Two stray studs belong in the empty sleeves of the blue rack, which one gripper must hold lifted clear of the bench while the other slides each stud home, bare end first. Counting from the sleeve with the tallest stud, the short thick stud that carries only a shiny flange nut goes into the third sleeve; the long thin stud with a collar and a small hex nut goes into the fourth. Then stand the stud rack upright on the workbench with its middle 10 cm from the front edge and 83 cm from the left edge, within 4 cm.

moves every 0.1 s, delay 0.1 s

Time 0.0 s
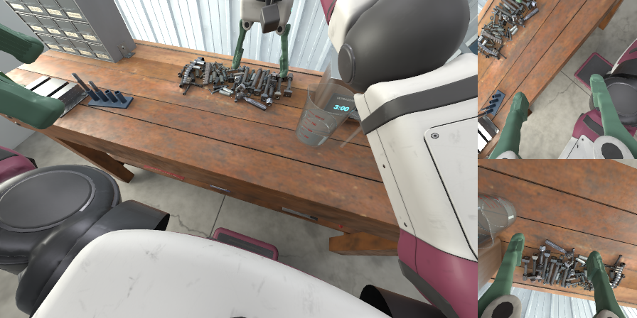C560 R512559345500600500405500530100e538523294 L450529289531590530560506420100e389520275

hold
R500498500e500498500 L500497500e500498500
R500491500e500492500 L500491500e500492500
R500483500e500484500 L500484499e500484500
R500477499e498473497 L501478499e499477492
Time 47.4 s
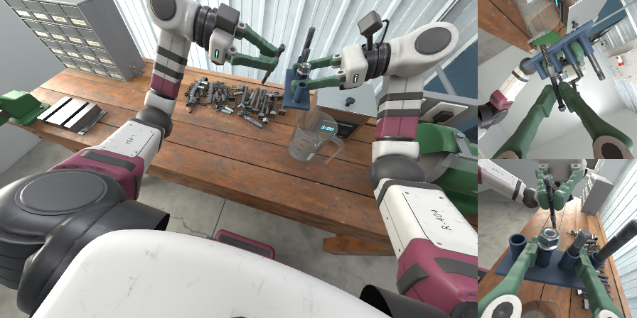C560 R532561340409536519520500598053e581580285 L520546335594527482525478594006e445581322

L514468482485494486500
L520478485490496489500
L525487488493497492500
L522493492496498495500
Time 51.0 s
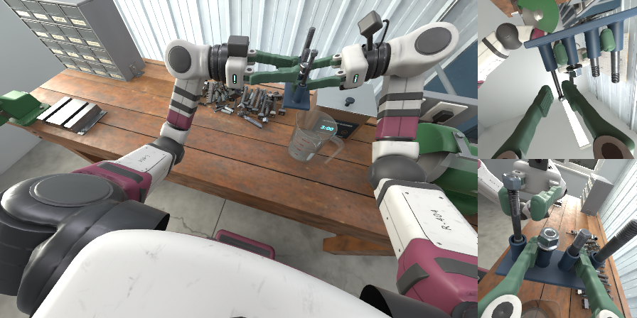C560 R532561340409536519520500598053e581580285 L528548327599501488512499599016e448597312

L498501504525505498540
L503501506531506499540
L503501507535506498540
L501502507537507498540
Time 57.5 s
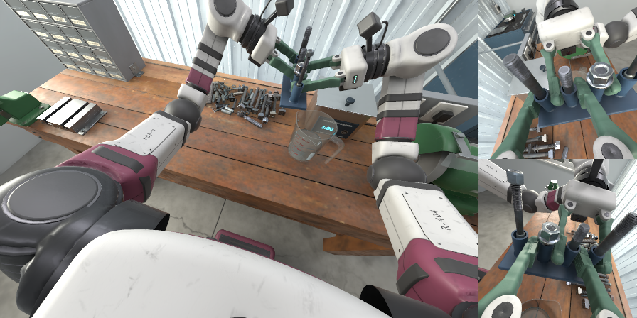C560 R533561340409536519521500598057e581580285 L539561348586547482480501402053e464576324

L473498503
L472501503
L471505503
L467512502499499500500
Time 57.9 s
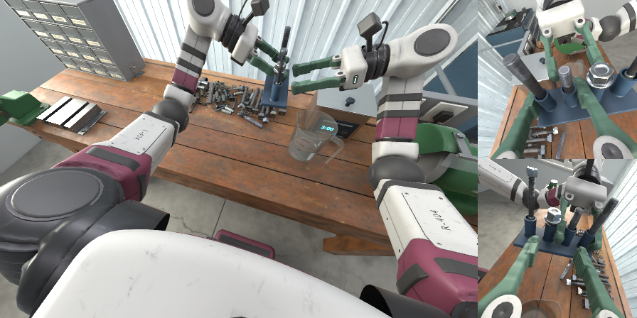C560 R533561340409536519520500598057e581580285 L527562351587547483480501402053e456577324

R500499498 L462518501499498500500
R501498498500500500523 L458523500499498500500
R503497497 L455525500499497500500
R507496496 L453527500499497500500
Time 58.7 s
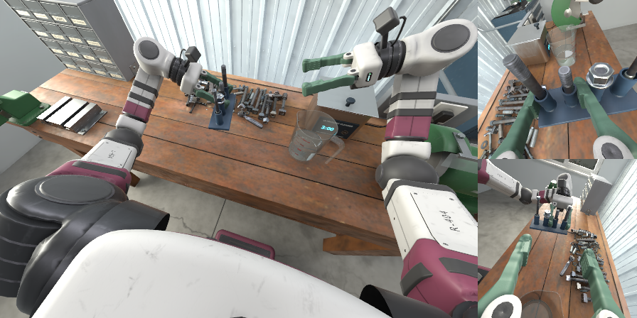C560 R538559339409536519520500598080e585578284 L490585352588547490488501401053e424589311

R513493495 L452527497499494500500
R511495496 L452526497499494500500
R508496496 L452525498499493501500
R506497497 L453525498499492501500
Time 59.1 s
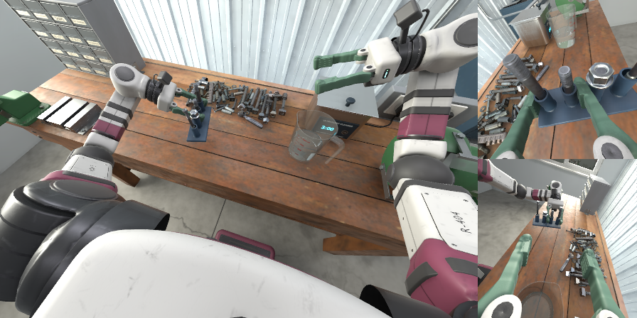C560 R544557338409536519520500598080e589576283 L469597352589547499498502400053e408590299

R504498498 L453525497498491500500
L455524496498491500500
L459522496499492500500
L467520496499494500500
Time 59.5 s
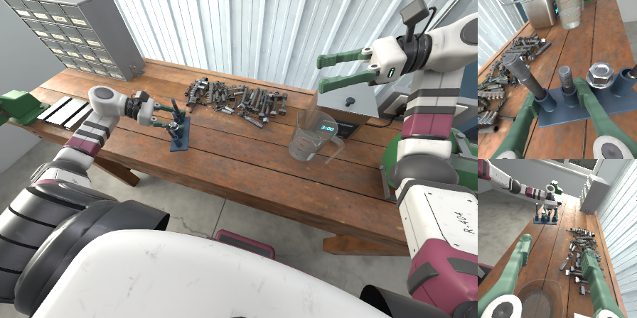C560 R545556338409536519520500598080e590575283 L449609351588547510511501401053e398588287

L475520496499495500500
L485520497499496500500
L493519497
L498514498
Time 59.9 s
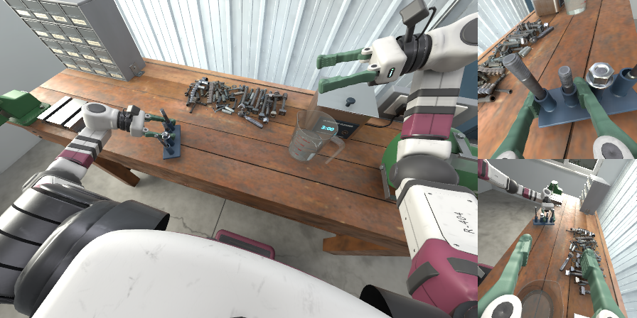C560 R545556338409536519521500598080e590575283 L439618350587547516517502402053e396589281

L500508498
L500503499
L500501498
hold
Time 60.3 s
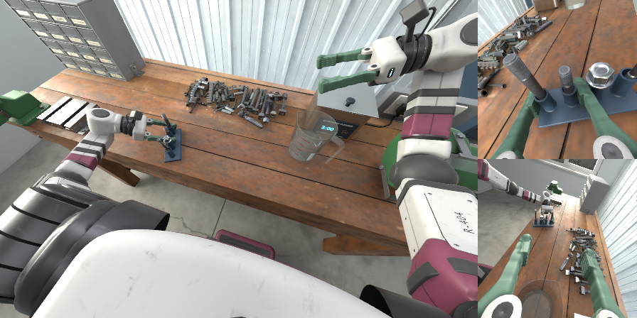C560 R545556338409536519521500598080e590575283 L438623350587547516518501402053e398592282

L500500499
hold
hold
hold
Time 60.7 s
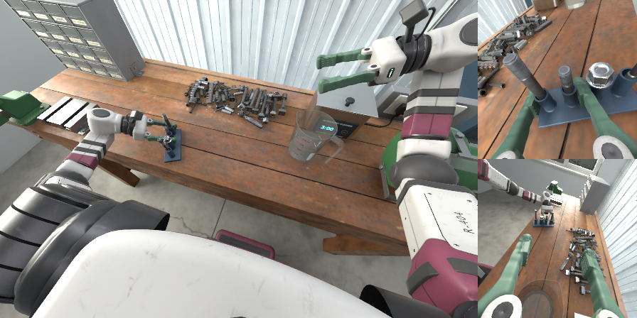C560 R545556338409536519520500598080e589575283 L438623350587547516518500402053e398592283

L500500499500499500510
L500500499500499500505
hold
hold
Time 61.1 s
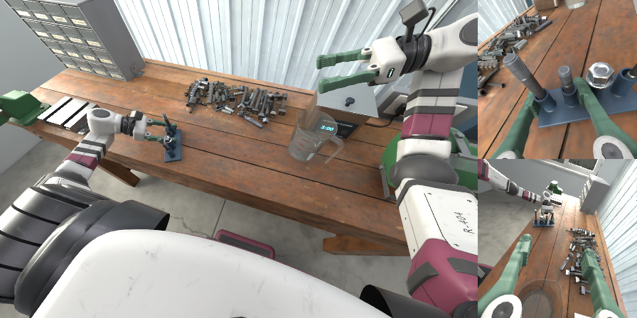C560 R545556338409536519520500598080e589575283 L438623350587547516518500402053e398592282

hold
hold
L497499499
L492498498
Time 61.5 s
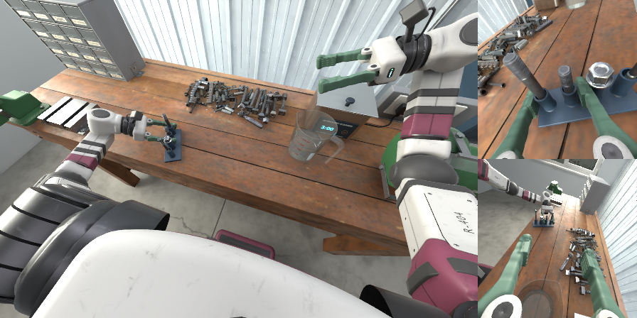C560 R545556338409536519520500598080e589575283 L438623350587547516518500402058e397592282

L485494496
L477490495
L472481495
L472469495
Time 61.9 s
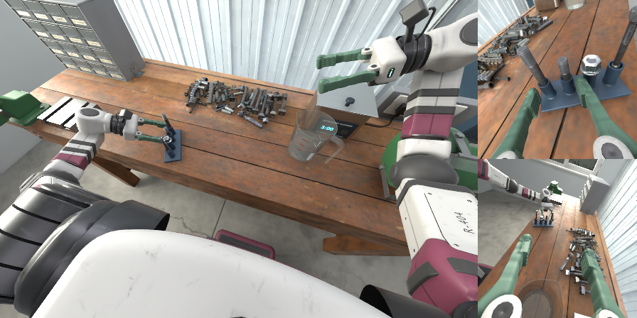C560 R545556338409536519520500598080e589575283 L430620349587547516519500402058e395589281

L476461495501501500522
L480459496
L486465497500500499500
L491476498
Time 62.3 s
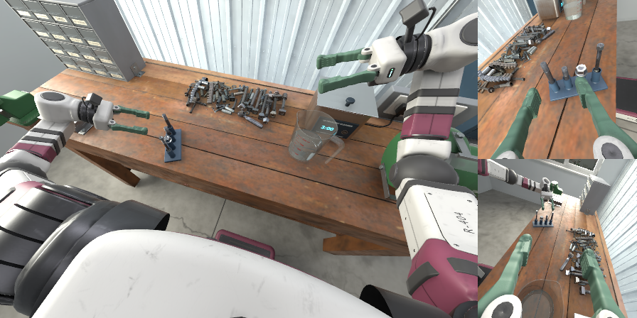C560 R545556338409536519520500598080e589575283 L420604347586547516518501402058e388577280

L495486499
hold
hold
hold
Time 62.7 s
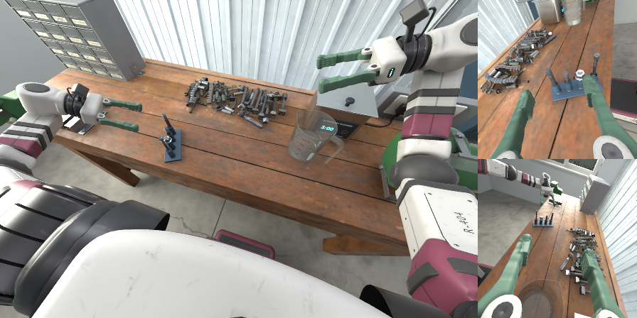C560 R545556338409536519521500598080e589575283 L418599346587547516518501402080e386572280

hold
hold
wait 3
L499500501
hold
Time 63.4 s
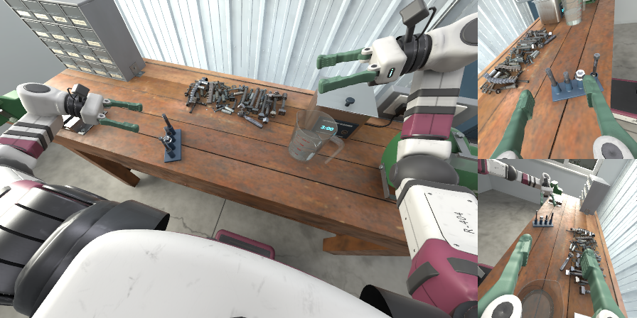C560 R545556338409536519521500598080e589575283 L418599347587547516518501402080e386573280

hold
hold
hold
hold
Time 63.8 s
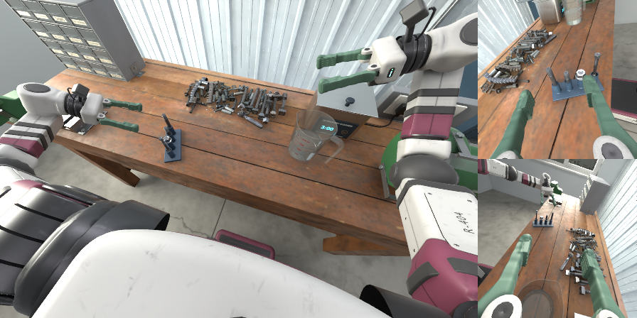C560 R545556338409536519520500598080e589575283 L418599347587547516518501402080e387573280

hold
hold
hold
hold
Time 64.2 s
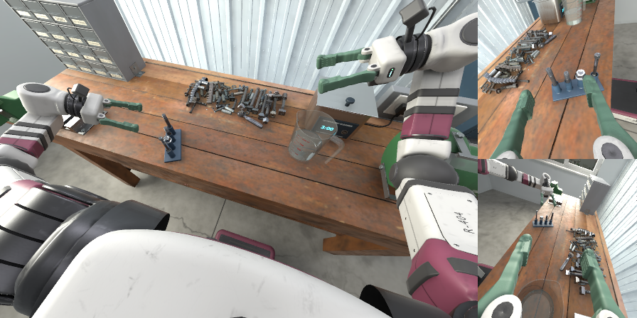C560 R545556338409536519520500598080e589575283 L418599347587547516518501402080e387573280

done
